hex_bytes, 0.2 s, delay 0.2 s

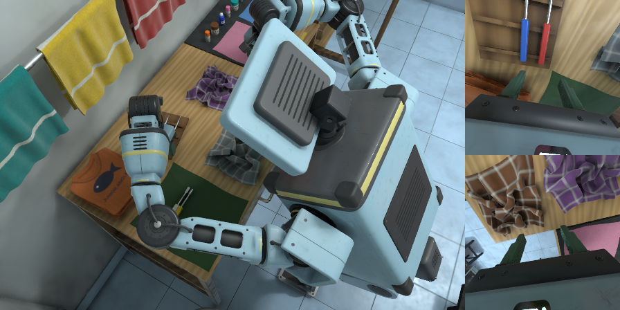R 82 901 850, 1 100 0, -86 1 51, 70. L -237 938 537, 1 100 0, 94 -1 -35, 66. Base. Camera 1811, -1 88 48, 100 2 0

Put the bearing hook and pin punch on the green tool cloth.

8008008008008008005D18ED78B8308067FA7BF5D3800800800
